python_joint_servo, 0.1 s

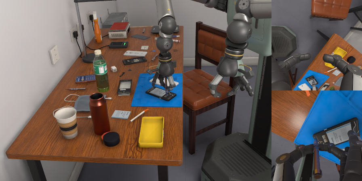R joints 112 20 -123 106 -60 14 -103, 498 -98 68, -1 0 -100, 10 -99 0, 5, tips 0 -13 129, 23 81 144, 0 10 131, -23 81 144. L joints 137 55 -123 125 -77 14 -25, 473 287 217, 18 1 -98, 98 -2 18, 26, tips 0 23 129, 23 -102 129, 0 -21 131, -23 -102 129. Torso joints 630. Base. Camera 1066 996 770, -30 -81 -49, -92 39 -8
right.servo_j([1.960, 0.352, -2.152, 1.848, -1.053, 0.240, -1.792])
right.gripper.move(0.005)
right.move_thumb(0.000, -0.013, 0.129)
right.move_index(0.023, 0.081, 0.144)
right.move_middle(0.000, 0.010, 0.131)
right.move_ring(-0.023, 0.081, 0.144)
left.servo_j([2.389, 0.963, -2.151, 2.186, -1.343, 0.252, -0.442])
left.gripper.move(0.026)
left.move_thumb(0.000, 0.023, 0.129)
left.move_index(0.023, -0.102, 0.129)
left.move_middle(0.000, -0.021, 0.131)
left.move_ring(-0.023, -0.102, 0.129)
torso.move(0.630)
base.move(0.000, 0.000, 0.000)

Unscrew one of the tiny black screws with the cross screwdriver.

right.servo_j([1.908, 0.380, -2.078, 1.841, -1.124, 0.209, -1.309])
right.gripper.move(0.000)
right.move_thumb(0.000, 0.007, 0.115)
right.move_index(0.023, 0.082, 0.144)
right.move_middle(0.000, -0.023, 0.095)
right.move_ring(-0.023, 0.082, 0.144)
left.gripper.move(0.027)
left.move_thumb(0.000, 0.024, 0.129)
